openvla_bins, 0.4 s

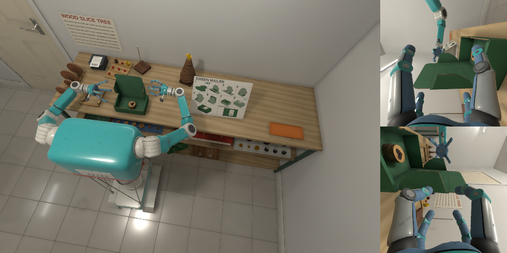R -278 -284 1440, -96 -24 12, 19 -92 -34, 59, tips 0 -36 123, 37 0 123, 0 36 123, -37 0 123. L -603 -251 1441, 99 15 -1, -14 94 32, 126, tips 0 73 124, 73 0 123, 0 -72 123, -73 0 123. Base. Camera 2176, 5 -44 -90

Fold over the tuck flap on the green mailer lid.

120 124 129 125 125 131 120 128 128 128 128 128 128 128 128 128 128 128 128 146 131 144 128 131 127 255 128 128 128 128 128 128 128 128 128 128 128 128 128 128 128
